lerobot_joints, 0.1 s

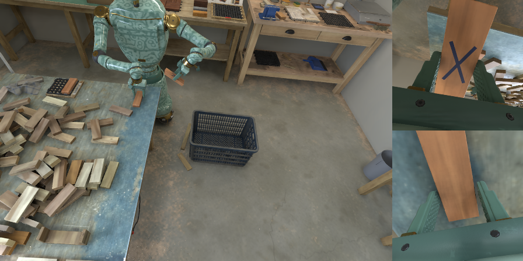R joints 77 0 -73 76 100 -121 112, 517 43 754, 0 -1 -100, -2 -100 1, 54. L joints 61 64 -32 104 144 -112 162, 489 290 919, -1 -59 -81, 100 0 -1, 46. Torso joints 202. Base. Camera 1624 370 1788, -62 6 -78, -2 100 10
{"right_j1.pos": 76.9, "right_j2.pos": 0.4, "right_j3.pos": -73.3, "right_j4.pos": 76.0, "right_j5.pos": 100.1, "right_j6.pos": -121.3, "right_j7.pos": 112.0, "right_grip.pos": 49, "left_j1.pos": 61.1, "left_j2.pos": 64.0, "left_j3.pos": -31.6, "left_j4.pos": 104.3, "left_j5.pos": 144.3, "left_j6.pos": -112.3, "left_j7.pos": 161.6, "left_grip.pos": 42, "t1.pos": 201.6, "forward.pos": 0.0, "left.pos": 0.0, "turn_left.pos": 0.0}

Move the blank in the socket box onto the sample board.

{"right_j1.pos": 76.9, "right_j2.pos": 0.4, "right_j3.pos": -73.5, "right_j4.pos": 76.5, "right_j5.pos": 99.7, "right_j6.pos": -121.3, "right_j7.pos": 112.4, "right_grip.pos": 23, "left_j1.pos": 61.1, "left_j2.pos": 64.0, "left_j3.pos": -31.6, "left_j4.pos": 104.2, "left_j5.pos": 144.4, "left_j6.pos": -112.3, "left_j7.pos": 161.6, "left_grip.pos": 33, "t1.pos": 201.6, "forward.pos": 0.0, "left.pos": 0.0, "turn_left.pos": 0.0}
